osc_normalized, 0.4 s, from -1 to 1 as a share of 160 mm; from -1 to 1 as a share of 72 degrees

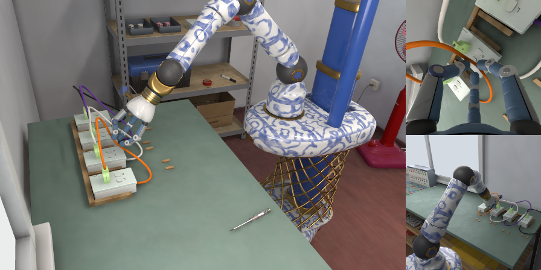R 711 63 92, 65 1 -76, -76 -1 -65, 16, tips 0 -15 147, 13 8 147, -14 11 148. Base. Camera 861 966 686, -36 -76 -54, -92 40 5

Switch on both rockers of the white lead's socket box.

[0.043, -0.003, -0.037, 0.000, 0.000, 0.000, 0.81, 0.000, 0.000, 0.000, 0.000, 0.000, 0.000, 0.005, -0.008, 0.001, 0.000, 0.000, 0.000]
